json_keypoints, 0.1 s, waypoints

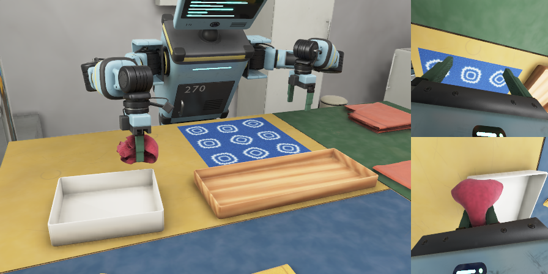R 664 -398 113, 16 -4 -99, 99 6 15, 21. L 419 275 128, 0 0 -100, 100 0 0, 110. Base. Camera 1536 -532 546, -86 32 -40, 34 94 2
{"right": {"points": [645.0, -392.9, 231.0, 643.8, -399.3, 109.4, 683.8, -396.7, 115.7]}, "left": {"points": [419.1, 275.4, 247.7, 484.4, 275.6, 127.9, 354.6, 275.0, 127.5]}, "base": [0.0, 0.0, 0.000]}

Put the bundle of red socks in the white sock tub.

{"right": {"points": [672.5, -437.5, 228.4, 679.8, -444.6, 107.4, 716.2, -445.7, 115.4]}, "left": {"points": [419.8, 275.0, 247.6, 485.0, 275.2, 127.8, 355.2, 274.7, 127.5]}, "base": [-0.2, -0.4, -0.001]}
